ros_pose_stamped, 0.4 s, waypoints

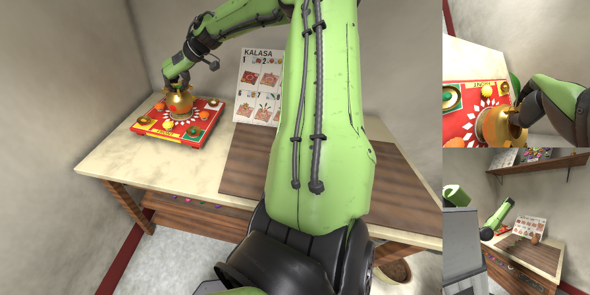R 598 -411 946, 39 -24 -89, 54 84 1, 8, tips 15 31 124, 15 63 125, 6 44 73, -10 41 66. Base. Head -50 45. Camera 102 -63 1231, 46 -54 -71, -77 -64 0
pose: {position: {x: 0.5985, y: -0.4109, z: 0.9465}, orientation: {x: 0.276, y: 0.932, z: -0.061, w: 0.229}}
gripper: {position: 0.0077}
thumb: {thumb_x: 0.0147, thumb_y: 0.0306, thumb_z: 0.1239}
index: {index_x: 0.0155, index_y: 0.0631, index_z: 0.1251}
middle: {middle_x: 0.0060, middle_y: 0.0436, middle_z: 0.0731}
ring: {ring_x: -0.0098, ring_y: 0.0406, ring_z: 0.0658}
base: {forward: 0.0000, left: 0.0000, turn_left: 0.000}
head: {pan: -0.872, tilt: 0.784}

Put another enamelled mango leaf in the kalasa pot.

pose: {position: {x: 0.5986, y: -0.4113, z: 0.9659}, orientation: {x: 0.271, y: 0.932, z: -0.060, w: 0.231}}
gripper: {position: 0.0089}
thumb: {thumb_x: 0.0147, thumb_y: 0.0281, thumb_z: 0.1239}
index: {index_x: 0.0149, index_y: 0.0650, index_z: 0.1250}
middle: {middle_x: 0.0065, middle_y: 0.0434, middle_z: 0.0745}
ring: {ring_x: -0.0098, ring_y: 0.0404, ring_z: 0.0663}
